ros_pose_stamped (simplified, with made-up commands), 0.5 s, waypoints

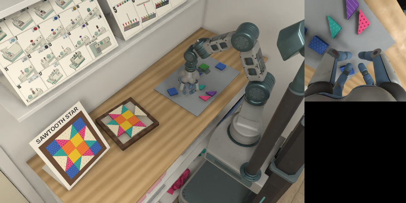R 456 -97 69, 0 0 -100, 4 100 0, 32, tips 0 -25 157, 25 0 157, 0 26 157, -26 0 157. Base. Camera -102 852 1229, 43 -49 -76, -76 -65 -1
pose: {position: {x: 0.4564, y: -0.0970, z: 0.0685}, orientation: {x: 0.021, y: 1.000, z: 0.002, w: 0.000}}
gripper: {position: 0.0320}
thumb: {thumb_x: 0.0000, thumb_y: -0.0254, thumb_z: 0.1572}
index: {index_x: 0.0254, index_y: 0.0000, index_z: 0.1575}
middle: {middle_x: 0.0000, middle_y: 0.0256, middle_z: 0.1572}
ring: {ring_x: -0.0257, ring_y: 0.0000, ring_z: 0.1572}
base: {forward: 0.0000, left: 0.0000, turn_left: 0.000}

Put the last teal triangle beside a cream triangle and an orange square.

pose: {position: {x: 0.4360, y: -0.2092, z: 0.0574}, orientation: {x: 0.007, y: 1.000, z: -0.001, w: 0.000}}
thumb: {thumb_x: 0.0000, thumb_y: -0.0255, thumb_z: 0.1572}
index: {index_x: 0.0255, index_y: 0.0000, index_z: 0.1574}
middle: {middle_x: 0.0000, middle_y: 0.0257, middle_z: 0.1572}
ring: {ring_x: -0.0258, ring_y: 0.0000, ring_z: 0.1572}
